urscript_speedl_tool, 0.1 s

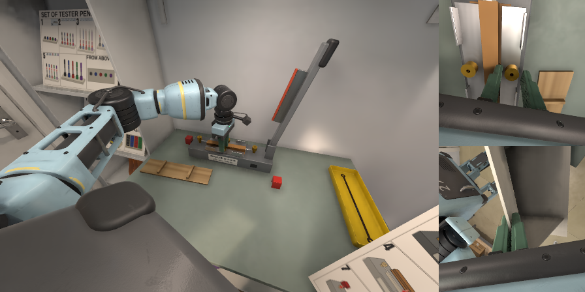R 398 202 -73, -47 87 -16, 82 50 28, 3. L 19 393 483, 2 100 0, -44 1 -90, 29. Base. Head 37 39. Camera 484, 0 63 78, 100 0 0

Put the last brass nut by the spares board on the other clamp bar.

speedl(in_tool([0.000, 0.000, 0.000, 0.00, 0.00, 0.00]), a=5) # right
rq_move(254) # right
speedl(in_tool([0.000, 0.000, 0.000, 0.00, -0.01, -0.46]), a=5) # left
rq_move(187) # left
set_base([0.000, 0.000, 0.00])
set_head([0.00, 0.00])
